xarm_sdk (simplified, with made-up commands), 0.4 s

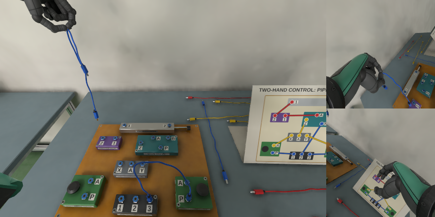R 431 -314 1141, 13 30 -95, 82 50 27, 31, tips 15 24 124, 23 70 125, 6 70 126, -10 40 66, -21 39 60. L 457 406 1247, 15 -30 -94, -94 24 -23, 0, tips 17 -38 107, 19 -51 109, 7 -44 67, -10 -42 59, -21 -41 53. Base. Head 18 36. Camera 124 28 1335, 71 24 -66, 30 -95 -3
right.set_servo_cartesian([431.3, -313.9, 1141.3, 164.0, -10.3, 124.3])
right.set_gripper_position(276)
right.move_thumb(15.1, 23.6, 124.2)
right.move_index(23.5, 70.0, 125.3)
right.move_middle(5.9, 69.7, 125.6)
right.move_ring(-9.7, 40.5, 65.8)
right.move_little(-21.1, 39.3, 59.5)
left.set_servo_cartesian([456.7, 406.2, 1247.4, -166.5, -14.4, -107.5])
left.set_gripper_position(0)
left.move_thumb(17.4, -38.1, 106.7)
left.move_index(19.2, -51.3, 108.6)
left.move_middle(6.6, -43.9, 66.6)
left.move_ring(-9.9, -42.1, 59.2)
left.move_little(-21.4, -40.6, 53.5)
base.move(0.0, 0.0, 0.0)
head.move(17.6, 36.4)

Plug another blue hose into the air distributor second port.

right.set_servo_cartesian([431.5, -315.6, 1140.7, 163.9, -10.4, 124.3])
right.set_gripper_position(274)
right.move_thumb(15.3, 23.9, 124.9)
right.move_index(23.5, 69.8, 125.8)
right.move_middle(5.9, 69.9, 125.7)
right.move_ring(-9.8, 40.5, 65.9)
right.move_little(-20.9, 39.3, 59.6)
left.set_servo_cartesian([457.1, 404.3, 1247.8, -166.6, -14.2, -107.5])
left.move_thumb(18.2, -42.1, 104.8)
left.move_index(20.0, -47.1, 105.7)
left.move_middle(6.6, -43.9, 66.7)
left.move_ring(-10.0, -42.1, 58.8)
left.move_little(-21.0, -40.6, 53.5)
base.move(0.4, 1.2, 0.8)
